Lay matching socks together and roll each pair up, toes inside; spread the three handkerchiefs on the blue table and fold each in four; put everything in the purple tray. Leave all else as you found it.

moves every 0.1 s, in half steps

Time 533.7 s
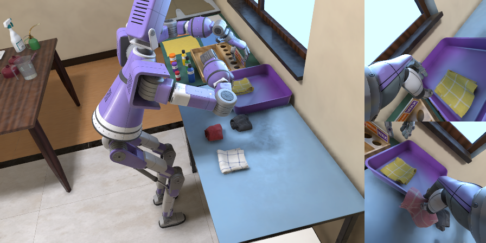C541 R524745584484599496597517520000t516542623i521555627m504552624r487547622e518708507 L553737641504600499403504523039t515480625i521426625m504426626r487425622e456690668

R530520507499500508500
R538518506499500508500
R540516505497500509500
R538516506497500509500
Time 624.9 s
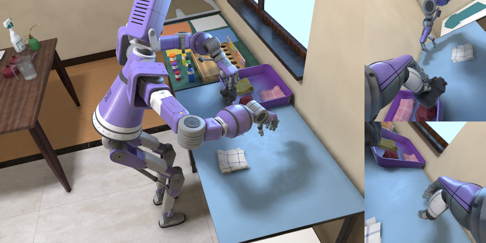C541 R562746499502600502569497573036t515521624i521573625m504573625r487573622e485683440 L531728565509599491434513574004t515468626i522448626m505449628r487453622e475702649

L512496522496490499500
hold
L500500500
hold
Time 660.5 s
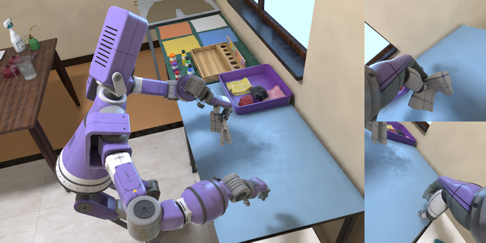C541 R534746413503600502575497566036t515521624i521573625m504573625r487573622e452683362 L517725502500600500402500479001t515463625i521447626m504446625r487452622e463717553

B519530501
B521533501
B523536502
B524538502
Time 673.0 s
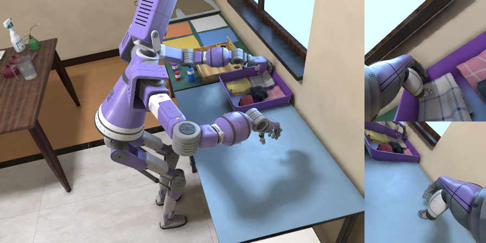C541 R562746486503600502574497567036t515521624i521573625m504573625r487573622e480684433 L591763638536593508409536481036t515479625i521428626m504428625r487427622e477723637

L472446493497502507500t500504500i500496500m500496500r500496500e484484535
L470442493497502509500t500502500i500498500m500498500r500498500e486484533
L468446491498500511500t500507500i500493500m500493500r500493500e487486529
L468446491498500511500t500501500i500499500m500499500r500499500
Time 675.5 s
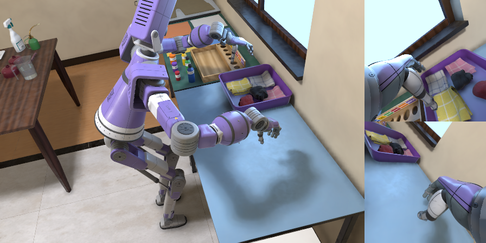C541 R560744486503600502574497567044t515518624i522577625m504576625r488577622e479683433 L553724625514599503403514480096t515510624i521398625m504396626r487396621e466711656

R481480495t500493500i500506500m500506500r500507500 L465488484
R481480495t500498500i499502500m500502500r500502500 L464488482i500497499m500499500
R481478495t501493500i499507500m500507500r500507500 L465488484
R481478497t501498500i500502500m500502500r500501500 L463488484r500499500
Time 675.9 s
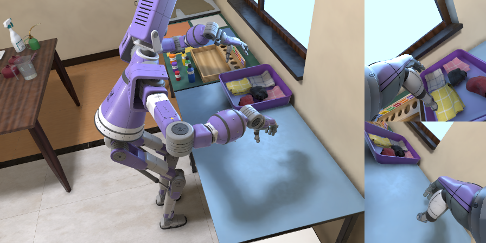C541 R556740485503600502574497567054t515512624i521582625m504582625r488582622e475681431 L546722622514599503403514479096t515510624i521396625m504395626r487395621e463711658

R481478497t500493500i500507500m500507500r500507500 L463486484t500501500
R481478497t500498500i500501500m500501500r500502500 L463486484
R479476496t500493500i500506500m500506500r500507500 L463488484
R479478496t500498500i500502500m500502500r500502500 L463488484m500499500
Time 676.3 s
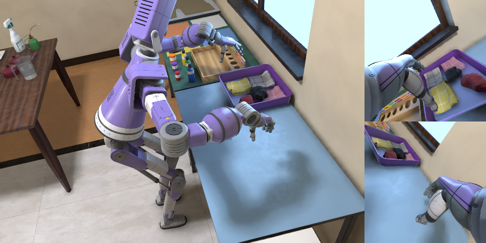C541 R552735484503600502574497567064t515507624i521586625m504586626r488588622e471679429 L538719618514599503403515479096t515511623i521396625m504395626r487394621e461711659

R481478495t500493500i500507500m500507500r500507500 L463488484
R481478497t500498500i500502500m500502500r500502500 L462488482t500501500r501499500
R481478497t500493500i500507500m500507500r500507500 L464488482
R481478495t500498500i500502500m500502500r500502500 L465486484i500498500m500499500
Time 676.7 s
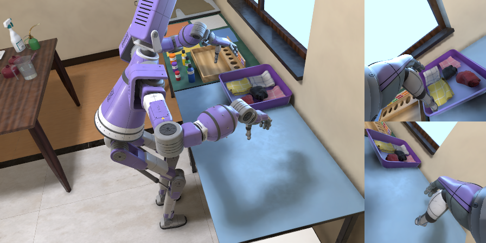C541 R548730483503600502574497567076t515501624i521592625m504592626r487593622e467678428 L530716614514599503403515480096t515512623i521396625m504395626r488393621e460711660

R481478495t500493500i500507500m500508500r500507500 L465486484
R483480497t500497500i500502500m500503500r500502499 L467488486e499490506
R487484498t500492500i500507500m500508500r500507499 L474492488i500499500e497486509
R492490499t500490499i500507500m500510500r500510500 L485494495e497484509
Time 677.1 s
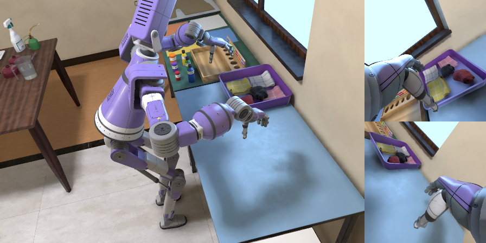C541 R545727482503600502574497567089t515494625i521599626m504599626r487599621e463676427 L524714612514599503403515479096t515512623i521394624m504394626r488393621e460709661

R496496499 L493498497
Ri500505499 L498500498
Ri500503499
hold
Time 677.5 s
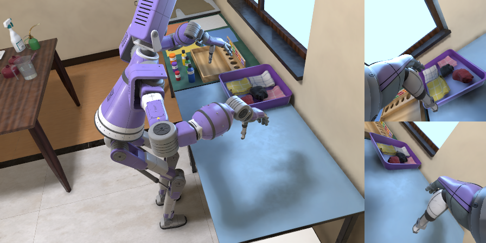C541 R545726482503600502574497567096t515488623i521605624m504606626r487607622e463676427 L524714611514599503403514480096t515512623i521394624m504394626r488393621e460708661

hold
hold
hold
hold
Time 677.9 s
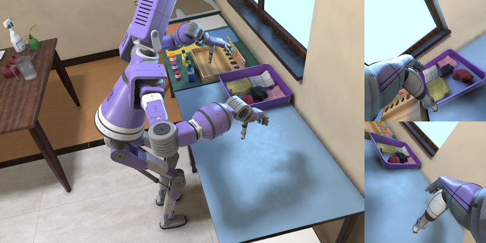C541 R545726482503600502574497567096t515488623i521604625m504606626r487607622e463676427 L524714612514599503403514480096t515512623i521394624m504394626r488393621e460708661

hold
hold
hold
hold
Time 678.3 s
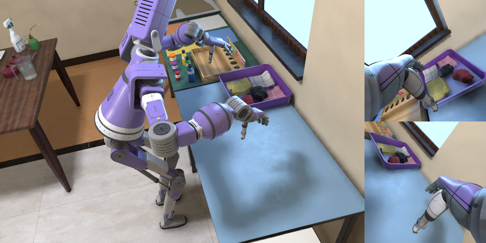C541 R545726482503600502574497567096t515488623i521604625m504606626r487607622e463676427 L524714612514599503403514480096t515512623i521394624m504394626r488393621e460708661

done
